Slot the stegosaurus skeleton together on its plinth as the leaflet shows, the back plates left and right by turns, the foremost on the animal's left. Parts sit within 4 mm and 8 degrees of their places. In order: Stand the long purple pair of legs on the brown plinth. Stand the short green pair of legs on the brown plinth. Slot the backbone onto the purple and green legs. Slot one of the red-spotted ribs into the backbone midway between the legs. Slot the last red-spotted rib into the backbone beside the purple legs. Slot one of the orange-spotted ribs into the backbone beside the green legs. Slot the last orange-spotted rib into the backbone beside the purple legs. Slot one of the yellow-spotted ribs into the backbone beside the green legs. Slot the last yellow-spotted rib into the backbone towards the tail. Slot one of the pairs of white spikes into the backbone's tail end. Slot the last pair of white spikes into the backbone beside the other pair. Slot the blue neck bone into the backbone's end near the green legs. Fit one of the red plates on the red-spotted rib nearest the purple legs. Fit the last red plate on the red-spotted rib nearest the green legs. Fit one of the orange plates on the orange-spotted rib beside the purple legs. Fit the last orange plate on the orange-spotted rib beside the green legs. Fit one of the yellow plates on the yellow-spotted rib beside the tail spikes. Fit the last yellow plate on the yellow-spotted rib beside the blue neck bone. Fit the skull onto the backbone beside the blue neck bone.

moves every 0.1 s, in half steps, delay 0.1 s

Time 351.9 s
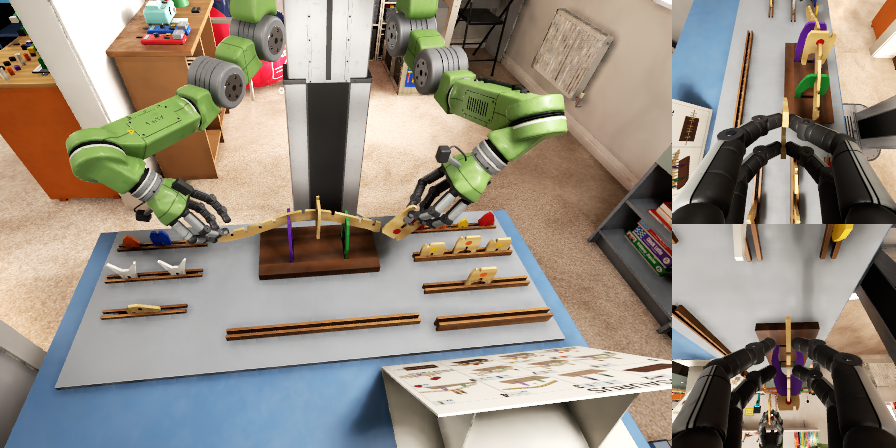C548 R444642374562579507489500599017t518483646i518517646m482517647r482483647e439594440 L545624369438578493489500599000t518508645i518493646m482492646r482507646e563587447

R596442482497500513500 L479504482495500534500
R600442480498500514500 L478506480495500534500
R603442478498500514500 L478504480495500534500
R602446479497500513500 L479504482495500534500
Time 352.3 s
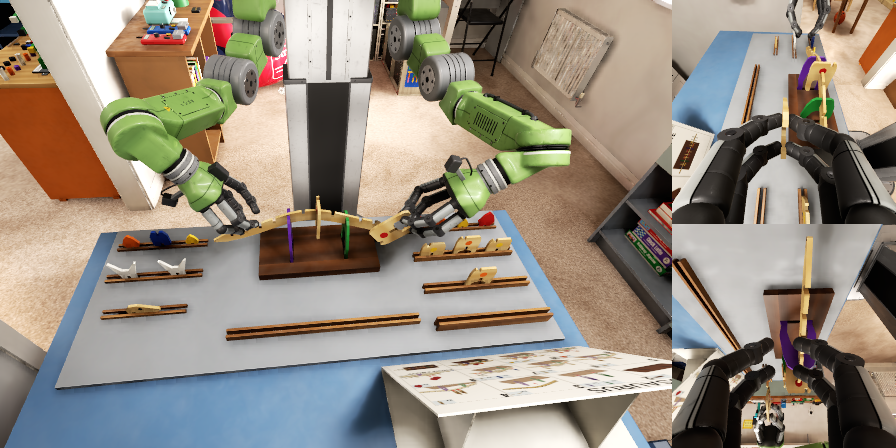C548 R463630370553584505490501599020t518482646i518518646m482518647r482481647e447593440 L541625364421561491489500599000t518508645i518493646m482492646r482507646e566589443

R602448479497500513500 L479502482495498534500
R603450481496500513500 L480502483496498531500
R603456481496500513500 L484502486498500526500
R600460480498500514500 L486502491497500520500
